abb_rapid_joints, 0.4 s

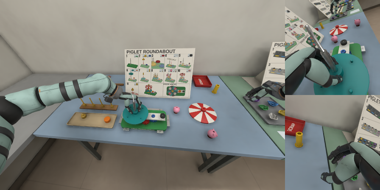R joints 97 81 -96 74 100 -37 68, 694 -434 84, 20 34 -92, 87 -50 0, 33, tips 12 17 104, 20 62 105, 5 62 105. L joints 85 70 -70 100 132 -54 5, 538 133 74, -28 -25 -93, -62 79 -2, 21, tips 12 -22 104, 21 -56 105, 5 -57 104. Torso joints 136. Base. Head 11 26. Camera 226 16 469, 73 17 -66, 18 -98 -5
T_ROB_R: MoveAbsJ [97.2,81.2,-95.6,73.8,100.1,-37.3,68.1], vmax, fine, tool0;
T_ROB_R: g_MoveTo 32.7;
T_ROB_R: Set_thumb [12.2,16.6,104.3];
T_ROB_R: Set_index [20.5,62.3,105.2];
T_ROB_R: Set_middle [5.5,61.5,104.9];
T_ROB_L: MoveAbsJ [85.0,70.5,-70.4,99.6,131.8,-54.4,5.4], vmax, fine, tool0;
T_ROB_L: g_MoveTo 21.3;
T_ROB_L: Set_thumb [12.2,-22.3,104.4];
T_ROB_L: Set_index [21.2,-55.7,105.4];
T_ROB_L: Set_middle [5.1,-56.6,104.1];
Set_torso [135.8];
Set_base [0.0,0.0,0.0];
Set_head [10.9,26.2];

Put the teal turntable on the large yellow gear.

T_ROB_R: MoveAbsJ [97.5,81.7,-95.6,74.4,99.8,-37.4,68.5], vmax, fine, tool0;
T_ROB_R: g_MoveTo 33.0;
T_ROB_R: Set_thumb [11.5,16.4,104.6];
T_ROB_R: Set_index [20.7,62.9,104.9];
T_ROB_R: Set_middle [5.5,61.6,104.9];
T_ROB_L: MoveAbsJ [85.8,71.2,-70.4,100.5,131.8,-55.0,6.8], vmax, fine, tool0;
T_ROB_L: g_MoveTo 6.4;
T_ROB_L: Set_thumb [14.1,-45.7,96.5];
T_ROB_L: Set_index [19.0,-43.5,101.7];
T_ROB_L: Set_middle [4.2,-45.6,100.2];
